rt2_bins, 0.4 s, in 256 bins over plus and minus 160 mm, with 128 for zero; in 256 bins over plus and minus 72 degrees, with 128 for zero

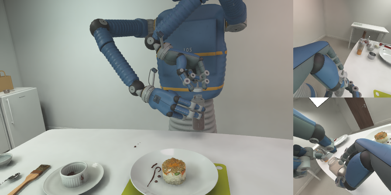R 593 90 137, -37 83 -43, 91 41 0, 51, tips 26 36 198, 41 112 200, 11 113 199, -18 68 90. L 585 96 246, 50 33 -80, 55 -83 0, 21, tips 28 -42 198, 28 -107 200, 11 -71 106, -19 -67 94. Camera 1528 185 447, -91 -33 -25, -32 95 -7

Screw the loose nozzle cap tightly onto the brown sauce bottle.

0 128 128 128 128 128 128 196 128 128 128 128 128 128 128 128 128 128 128 128 128 129 128 128 128 128 245 128 128 128 128 128 128 128 129 129 128 128 129
